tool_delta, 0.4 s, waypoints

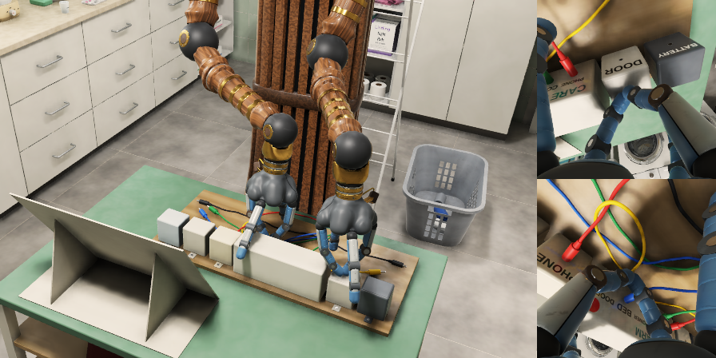R 36 944 1184, -8 98 -18, 90 0 -43, 0, tips 0 1 174, 128 0 172, 0 12 178, -140 1 162. L 211 899 1018, 2 98 -22, 100 -1 8, 0, tips 0 6 178, 116 0 177, -1 -6 178, -116 0 177. Camera 1854, 3 55 84, 100 -5 0

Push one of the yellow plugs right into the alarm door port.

R500501501500500500516t500480505i520500484m500505501r492499493 L503500509500501500500t500472479i501500500m500539466r500500500
